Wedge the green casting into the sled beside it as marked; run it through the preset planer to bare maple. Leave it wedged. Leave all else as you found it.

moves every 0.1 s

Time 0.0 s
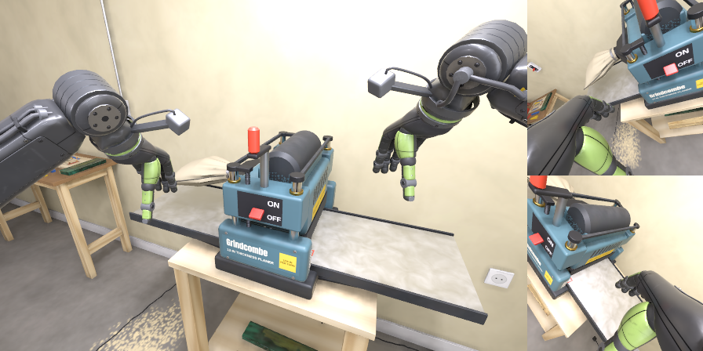C523 R555551356500600499501501600096t515488623i521606624m504606625r487607622l472604602e603534282 L446564359500600499499499400096t515512623i521394624m504394625r487393622l472396602e394552293 E501523

R500499499 L500499499
R500496499 L500496499
R500489499e499491501 L500489499e501491501
R500481498e500482501 L500481498e500482500
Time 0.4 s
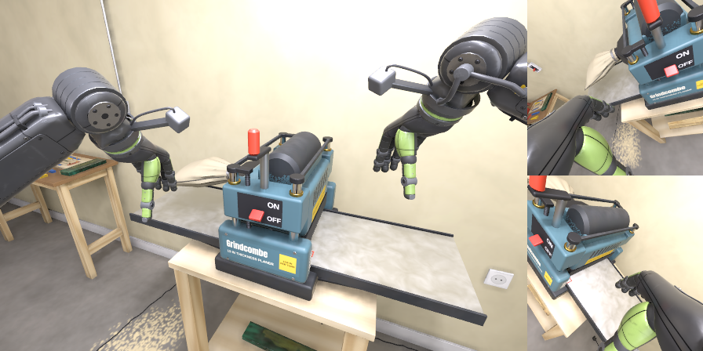C523 R555551356500600499501501600096t515488623i521606624m504606625r487607622l472604602e603535282 L446563359500600499499499400096t515512623i521394624m504394625r487393622l472396602e394553293 E501523

R499477498e500477501 L500477498e500477500
R500480499e500479501 L500480499e500480500
R500486499e500486501 L500486499e500486501
hold
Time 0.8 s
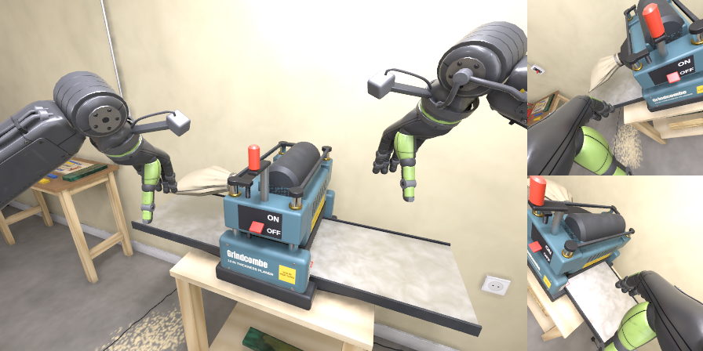C523 R555552356500600499501501600096t515488623i521606624m504606625r487607622l472604602e604534281 L446564359500600499499499400096t515512623i521394624m504394625r487393622l472396602e394553293 E501523

hold
hold
R500497498 L500497498
hold
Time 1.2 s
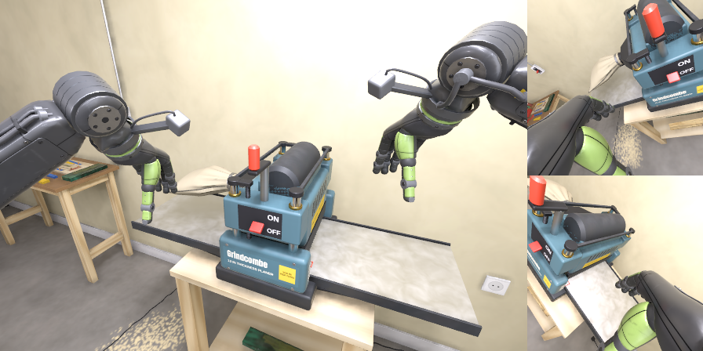C523 R555552356500600499501501600096t515488623i521606624m504606625r487607622l472604602e604534281 L446564359500600499499499400096t515512623i521394624m504394625r487393622l472396602e394553293 E501523

hold
R499500499500500501500
R497502498499500503500
R495504496498499506500
R493505494498499509500e504504498
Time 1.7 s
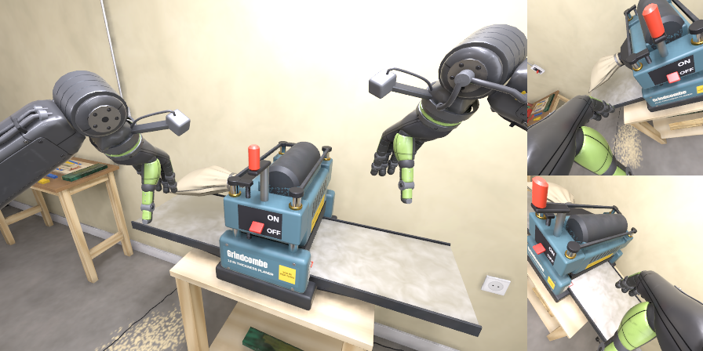C523 R553553356495600498501502600096t515488623i521606624m504606625r487607622l472604602e604535281 L446564359500600499499499400096t515512623i521394624m504394625r487393622l472396602e394553293 E501523

R491506493497499511500e506505496
R488507491496499514500e507507496
R485507489495499518500e508508496
R484506487493500521500e510510494
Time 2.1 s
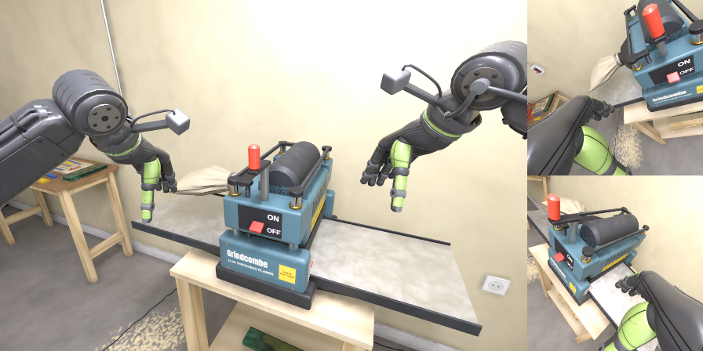C523 R547556352475596492498508600096t515488623i521606624m504606625r487607622l472604602e608537279 L446564359500600499499499400096t515512623i521394624m504394625r487393622l472396602e394552293 E501523

R483504485492501523500e511512494
R482502484490502526500e512513492
R482498482489502528500e513514490
R484494481487503530500e514515488
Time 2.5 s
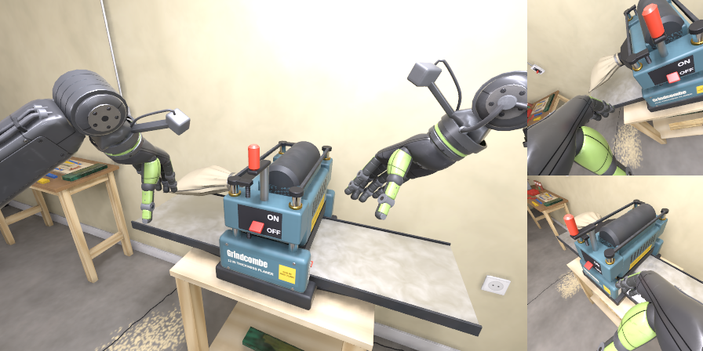C523 R538556345441578480495522598096t515488623i521606624m504606625r487607622l472604602e613543275 L446564359500600499499499400096t515512623i521394624m504394625r487393622l472396602e394552293 E501523

R485488481485505533500e514517488
R489483483483507535500e514516486
R494478485481508536500e514516484
R500474487478509537500e514515481
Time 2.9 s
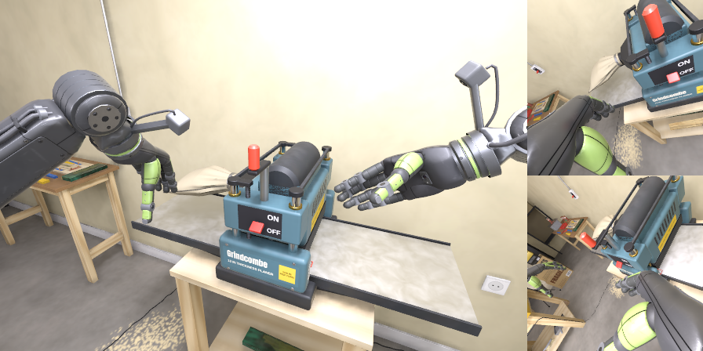C523 R532548338409533473488541590096t515488623i521606624m504606625r487607622l472604602e619550269 L446564359500600499499499400096t515512623i521394624m504394625r487393622l472396602e394552293 E501523

R506472490476510539500e513517481
R514471495474511540500e513516478
R522472500472512540500
R531475505470512540500
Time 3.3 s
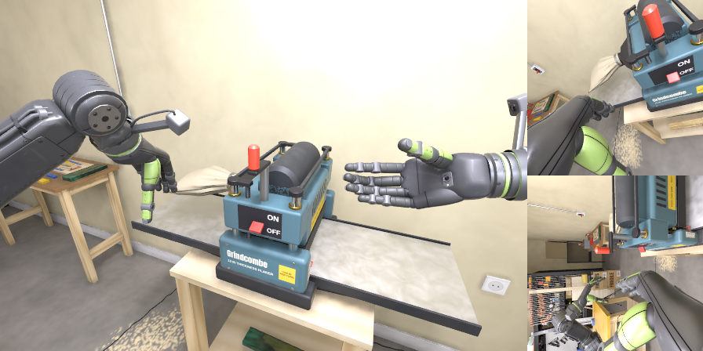C523 R538533337406468490471562573096t515488623i521606624m504606625r487607622l472604602e625557259 L446564359500600499499499400096t515512623i521394624m504394625r487393622l472396602e393552293 E501523

R538480509469513540500
R545487512467513541500
R550496513466513541500
R553507513466514540500
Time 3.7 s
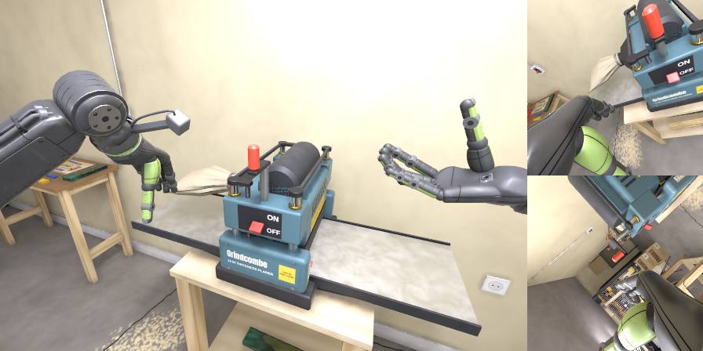C523 R559527344442426534443566548096t515488623i521606624m504606625r487607622l472604602e629563247 L446564359500600499499499400096t515512623i521394624m504394625r487393622l472396602e393552293 E501523

R555518511465514540500 L499499499
R554528508464513540500
R551537504465513539500
R547545499465513538500
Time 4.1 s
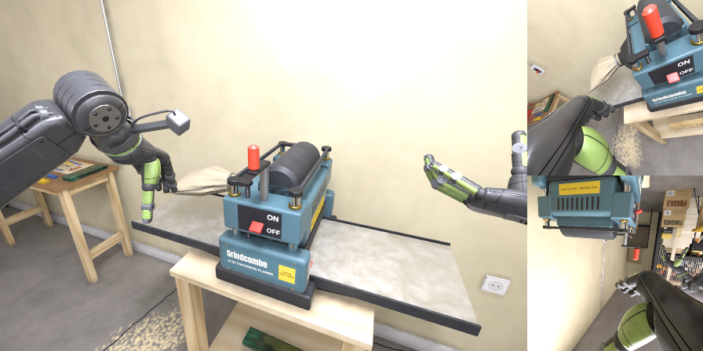C523 R585539351497439579417545532096t515488623i521606624m504606625r487607622l472604602e631565233 L446564359500600499499499400096t515512623i521394624m504394625r487393622l472396602e393552293 E501523

R541551492465512537500
R534554485466512536500
R527557479467513535500
R521559473467513533500e497502474
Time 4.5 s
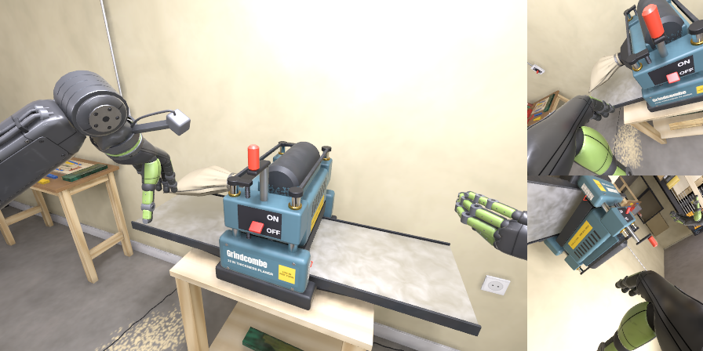C523 R602566346533495594407513534096t515488623i521606624m504606625r487607622l472604602e630564221 L446564360500600499499499400096t515512623i521394624m504394625r487393622l472396602e393553293 E501523

R517559467467514532500
R514560460467515532500
R511559454467516531500e494499473
R507557449468517530500e492499474
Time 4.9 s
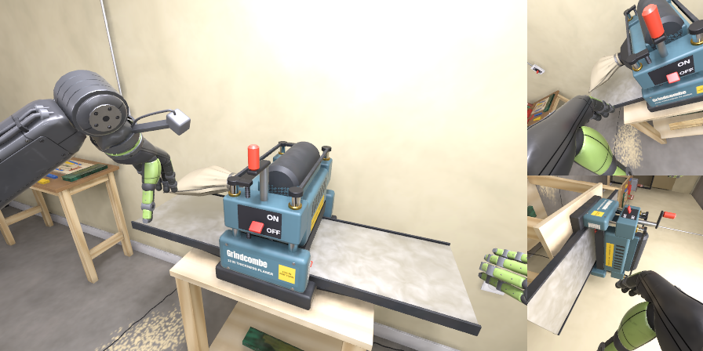C523 R609594328540556573416492553096t515488623i521606624m504606625r487607622l472604602e628564209 L446564360500600499499499400096t515512623i521394624m504394625r487393622l472396602e394552293 E501523

R502551446469517528500e492500474
R498545446470516526500e491499478
R494536449473515524500e492498480
R491528454477513520500e493501483
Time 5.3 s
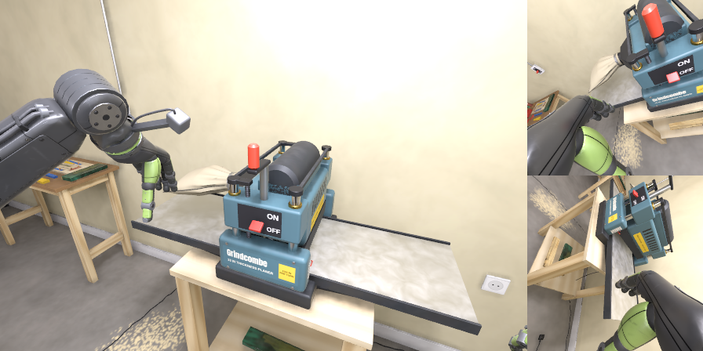C523 R608615304523592531436491576096t515488623i521606624m504606625r487607622l472604602e624563199 L446563360500600499499499400096t515512623i521394624m504394625r487393622l472396602e394552293 E501523

R490519461481511517500e493499485
R490515467484509514500e494499489
R491511474487507511500e495501490
R493505481491505508500
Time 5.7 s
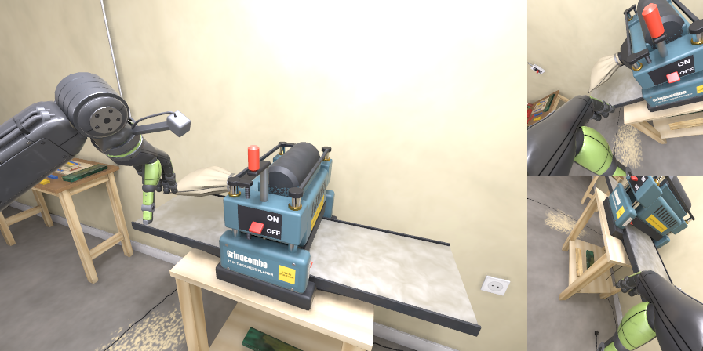C523 R603623288505600505449498586096t515488623i521606624m504606625r487607622l472604602e622564193 L446564360500600499499499400096t515512623i521394624m504394625r487393622l472396602e394552293 E501523

R496502488495503505500
R498500495498501502500
hold
R499499500
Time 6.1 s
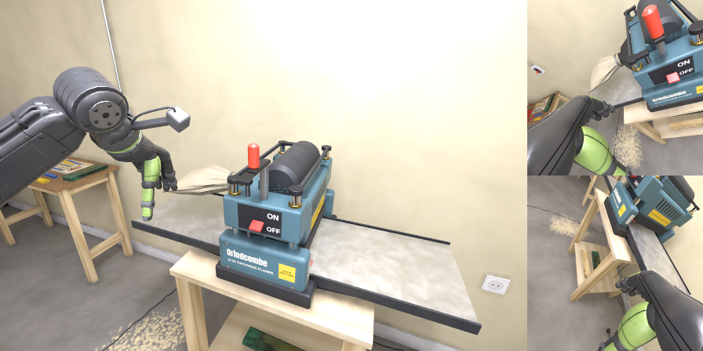C523 R602623285500600500451500587096t515488623i521606624m504606625r487607622l472604602e621563192 L446563360500600499499499400096t515512623i521394624m504394625r487393622l472396602e394552294 E501523

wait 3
R499498499
hold
R499498499
hold
hold
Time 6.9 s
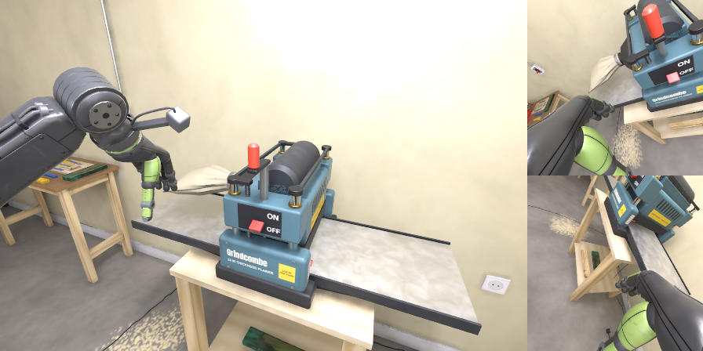C523 R602623285500600500451500587096t515488623i521606624m504606625r487607622l472604602e621563192 L446563360500600499499499400096t515512623i521394624m504394625r487393622l472396602e394552294 E501523

L488511485500503500500
L478522471500506500500
R498498498 L472527465500507500500e462517466
Re500500500 L472527465500507500500
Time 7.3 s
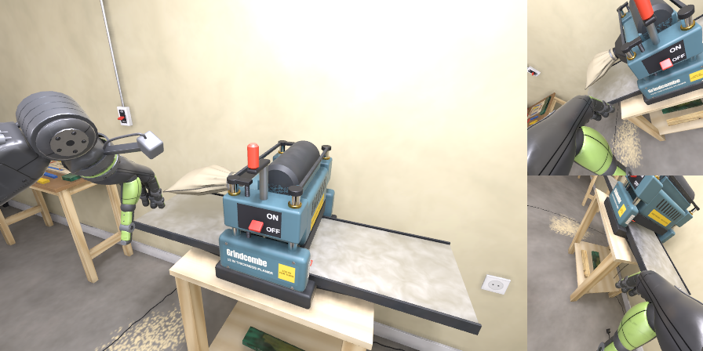C523 R602623285500600500451500587096t515488623i521606624m504606625r487607622l472604602e621563192 L439571350500600500492500400096t515512623i521394624m504394625r487393622l472396602e383558284 E501523

L474527466500507500500
L475528466500507500500
L475527466500507500500
L475526466500507500500
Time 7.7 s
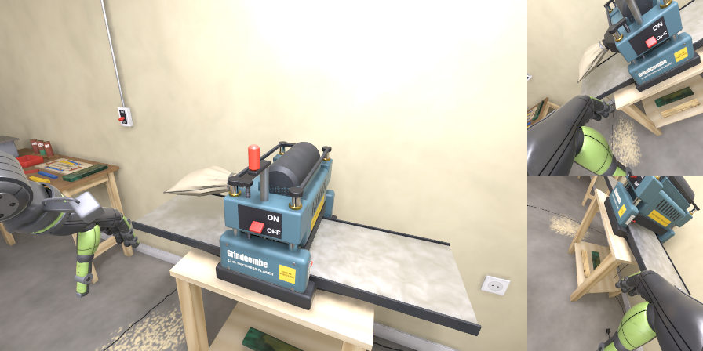C523 R602624285500600500451500587096t515488623i521606624m504606625r487607622l472604602e621564192 L428584336500600500482500402096t515512623i521394624m504394625r487393622l472396602e370565265 E501523

L475526466499507499500
L474527467499507499500
L474527467500507500500
L475527467500507500500
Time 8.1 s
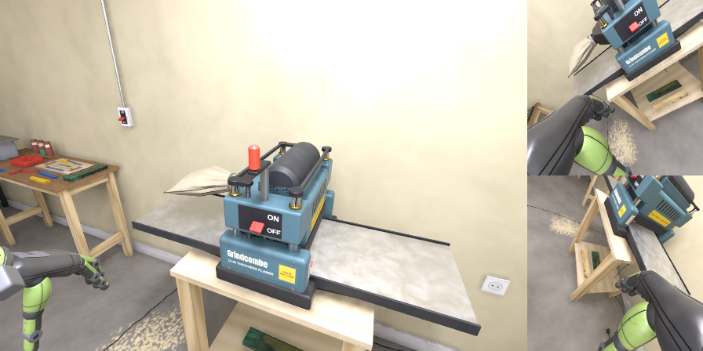C523 R602624285500600500451500587096t515488623i521606624m504606625r487607622l472604602e621564192 L418596321500600500471500404096t515512623i521394624m504394625r487393622l472396602e363565241 E501523

L475527467500507500500
L475527467500507500500
L475527467499507500500e507490448
L475527468499507500500
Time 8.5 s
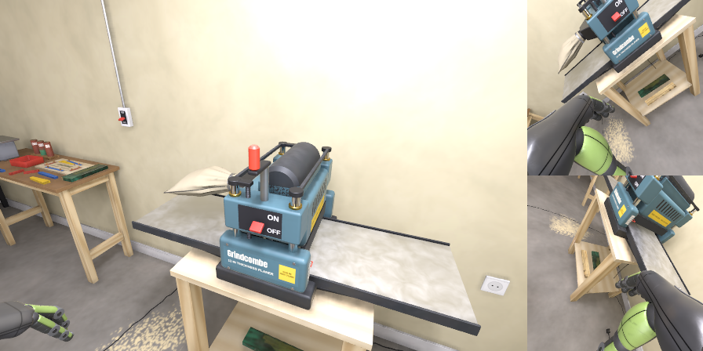C523 R602624285500600500451500587096t515488623i521606624m504606625r487607622l472604602e621564192 L407607307500600500462500408096t515512623i521394624m504394625r487393622l472396602e365559216 E501523

L475527468500507500500
L474527468500507500500
L474527468500507500500
L476526470500506501500
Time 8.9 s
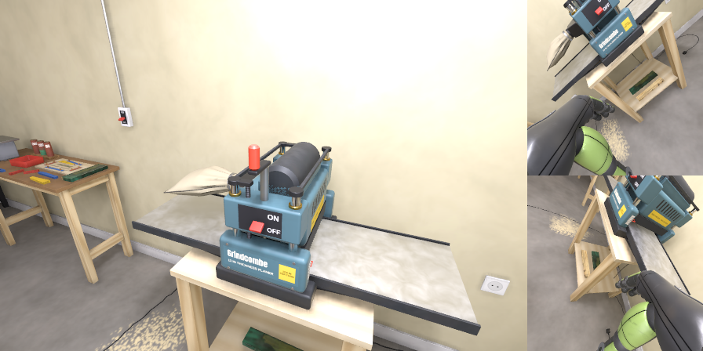C523 R602623285500600500451500587096t515488623i521606624m504606625r487607622l472604602e621564192 L396619292501600501452501412096t515512623i521394624m504394625r487393622l472396602e371556200 E501523

L485516482500504501500
L495505495
R500500502
hold
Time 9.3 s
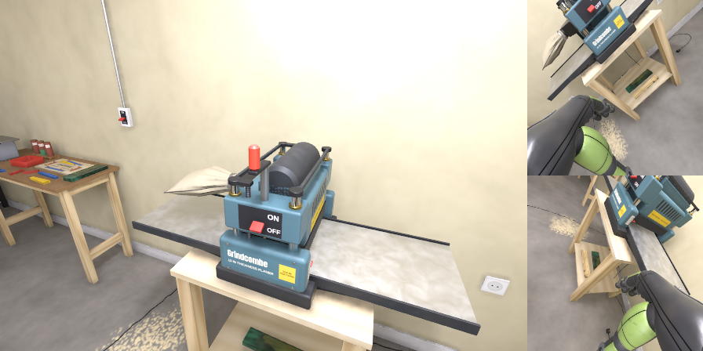C523 R602623285500600500451500587096t515488623i521606624m504606625r487607622l472604602e621564193 L392623288500600501449501414096t515512623i521394624m504394625r487393622l472396602e373556196 E501523

hold
hold
hold
Li501500500r500508501l500501501
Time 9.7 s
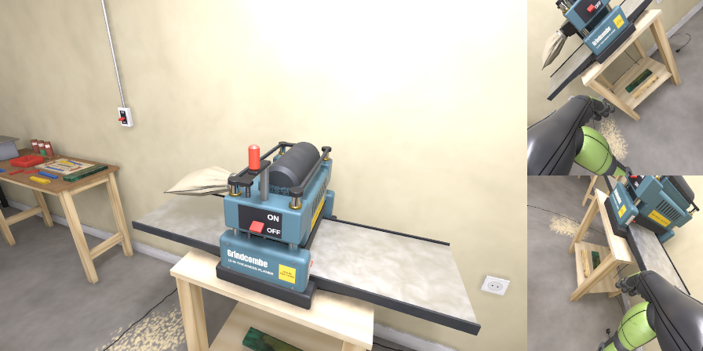C523 R602623285500600500451500587096t515488623i521606624m504606625r487607622l472604602e621564192 L392623287500600501449501414096t515512623i521394624m504394625r487393622l472396602e373556196 E501523

Li502500500m501500500r500538496l502520507
Lm502500500r502563471l505552499
Li502500500r502555450l507563471
Lr502528451l505543452
